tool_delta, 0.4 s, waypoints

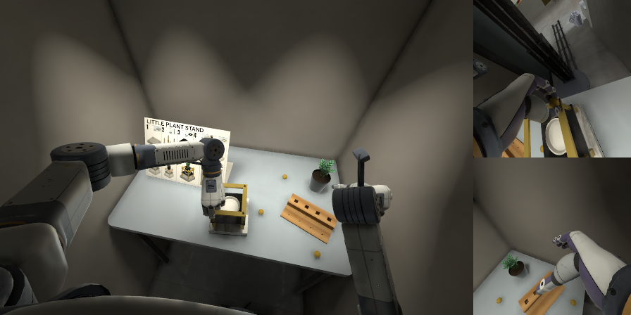R 351 487 310, 6 77 64, 99 0 -10, 96, tips 15 -12 123, 21 106 124, 4 106 125, -13 107 122, -28 104 102. L -91 640 327, 1 100 0, -4 0 100, 17, tips 16 -32 124, 24 -64 125, 6 -64 125, -10 -42 56, -22 -42 51. Base. Camera 1648, 0 75 66, 100 0 0

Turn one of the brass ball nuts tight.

R500500500500500500500t500500500i500500500r500500500 L500499500501501600485t500486496i499507498m500507498r500500500l500500500 B500500500
